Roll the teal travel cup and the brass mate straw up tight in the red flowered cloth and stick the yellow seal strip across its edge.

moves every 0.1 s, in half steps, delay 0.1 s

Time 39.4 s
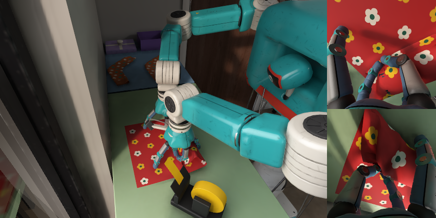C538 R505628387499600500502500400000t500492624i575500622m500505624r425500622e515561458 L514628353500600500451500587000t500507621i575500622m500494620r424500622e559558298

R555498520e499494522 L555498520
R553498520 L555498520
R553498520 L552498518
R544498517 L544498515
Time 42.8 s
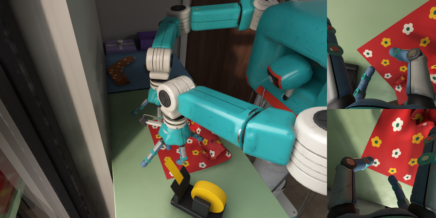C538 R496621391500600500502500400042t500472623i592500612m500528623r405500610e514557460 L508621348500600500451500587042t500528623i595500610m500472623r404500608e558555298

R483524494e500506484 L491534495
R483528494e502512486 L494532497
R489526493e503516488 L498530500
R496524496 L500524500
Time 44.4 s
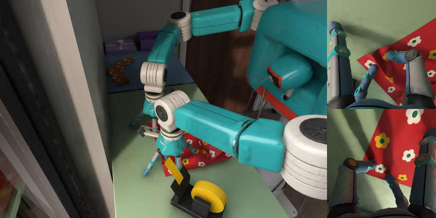C538 R492631390500600500502500400023t500481620i586500617m500517620r415500617e515562456 L506630348500600500451499587026t500521621i586500617m500482620r414500616e558560300

Rt500489504r492500494 Li506500495m500496502r497500498
Rt500496503i511500491m500502502r489500491 L502504498i505500496m500497502r496500497
R502502498t500500502 L500502500t500498500i503500498m500502500r497500498
R502502496t500502501m500497501 L498502502t500496499i499500500m500505498r504500502
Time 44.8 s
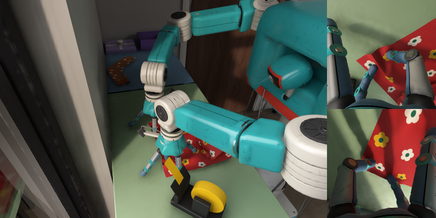C538 R492630389499600500502500400033t500477622i590500614m500523622r408500613e515562456 L506630348500600500451499587026t500521621i590500614m500481620r412500615e558560300

R501502494t500503501m500496501 L496500504t500495499i497500502m500506498r506500504
R501504494t500504501m500496501 L497500506i495500504
R503504494t500504501m500496501 L499500506t500497500i494500504m500503500r506500503
R503504492t500504500m500496500 L499498506m500503500r506500503
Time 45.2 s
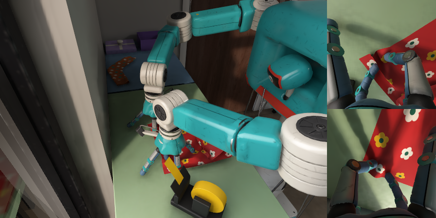C538 R492630388499600500502500400022t500482623i593500612m500517623r408500612e515562455 L505630349500600500451500587015t500515619i587500616m500487619r417500618e557560301

R503504492t500504500m500495500 L497498506t500499501r506500503
R503504492t500504500m500496500 L497498508t500498500i496500502m500503499r504500502
R501502494t500503501m500496501 L497498506i496500502m500503499r504500502
R501502494t500503501m500497501 L497498506t500499500i496500502
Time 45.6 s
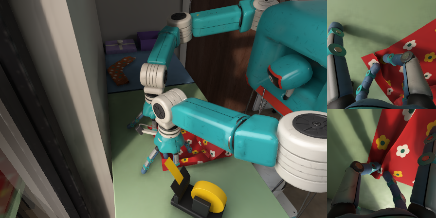C538 R492630386499600500502500400010t500488622i593500612m500511622r408500612e515562453 L504630350500600500451500587009t500512619i581500619m500489619r423500621e557560303

R503502494t500503501m500497501 L497498506t500499501i496500502m500503500
R503504494t500504501m500496501 L499498508i496500502
Rt500504501m500496501 Lt500499500
R502504498t500504501m500496501 L500498502t500498500m500503500
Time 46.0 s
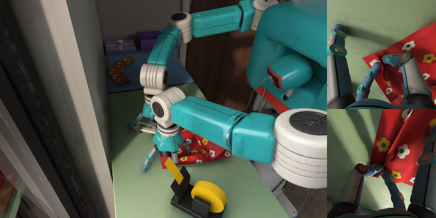C538 R492630385499600500502500400000t500492623i593500612m500506623r408500612e515562452 L504630352500600500451500587005t500510620i578500621m500492619r424500621e557560304

Rt500499500m500494502
R502506500m500493501 Lt500498500i498500501
Rt500507497m500493496 Lt500498500m500503499
Rt500513495i501500499m500491492r499500499 Lt500498500
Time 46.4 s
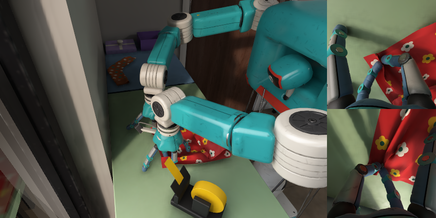C538 R492630384499600500502500400000t500488625i593500612m500501625r408500612e515562452 L504630352500600500451500587001t500508620i578500621m500494619r424500621e556560304

Rt500515493i498500502m500489490r502500502 Lt500498500
Ri495500504r504500503 Lm500502499
Ri495500504r505500503 Lt500498499m500503499
Ri495500503r504500503
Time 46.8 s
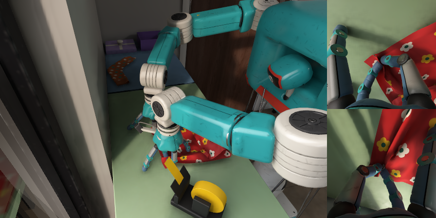C538 R492630385499600500502500400000t500492624i589500615m500505624r412500615e515562452 L504630352500600500451500587000t500507620i577500621m500494619r424500621e556560304

Ri496500503r506500504
Rr506500504 Lt500497499
Ri496500502r503500502
Ri498500501r502500501 L500500500
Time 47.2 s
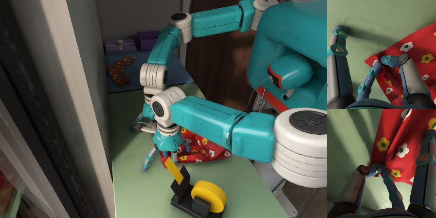C538 R492630385499600500502500400000t500492624i584500618m500505624r417500619e515562452 L504630352500600500451500587000t500507620i577500621m500494619r424500622e556560304

Rr501500501 Lm500504498
Ri497500501
Ri496500502
Rr498500499
Ri496500502
Ri496500502
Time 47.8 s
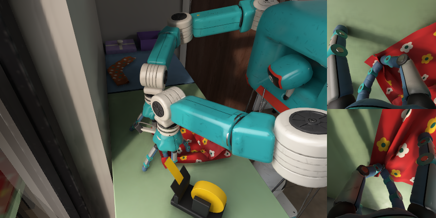C538 R492630385499600500502500400000t500492624i577500621m500505624r416500618e515562452 L504630352500600500451500587000t500507620i577500621m500494619r424500622e556560304

hold
Ri497500501
hold
hold
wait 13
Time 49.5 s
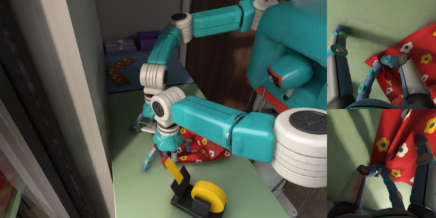C538 R492630385499600500502500400000t500492624i575500622m500505624r416500618e515562452 L504630352500600500451500587000t500507620i577500621m500494619r424500622e556560304

hold
hold
hold
hold
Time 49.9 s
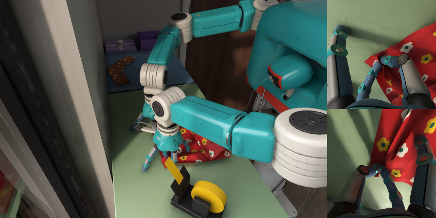C538 R492630385499600500502500400000t500492624i575500622m500505624r416500618e515562452 L504630352500600500451500587000t500507620i577500621m500494619r424500622e556560304

hold
hold
hold
hold
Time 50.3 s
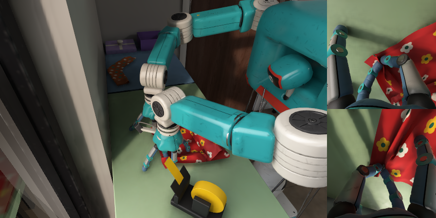C538 R492630385499600500502500400000t500492624i575500622m500505624r416500618e515562452 L504630352500600500451500587000t500507620i577500621m500494619r424500622e556560304

hold
hold
hold
hold
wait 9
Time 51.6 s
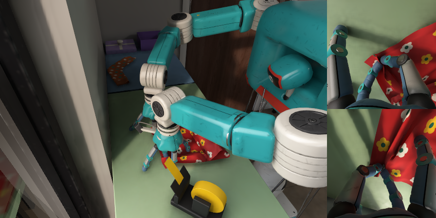C538 R492630385499600500502500400000t500492624i575500622m500505624r416500618e515562452 L504630352500600500451500587000t500507620i577500621m500494619r424500622e556560304

hold
hold
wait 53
R504504500 L502498500
R506492501 L504486502
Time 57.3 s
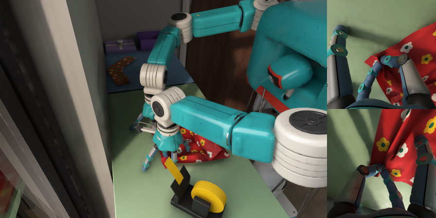C538 R492630385499600500502500400000t500492624i575500622m500505624r416500618e515562452 L504630352500600500451500587000t500507620i577500621m500494619r424500622e557560304

R512474503 L508468501
R519450506 L517446504
R527434509500500502500 L525434507498500502500i499500500
R536430512498500504500 L533432508498500504500
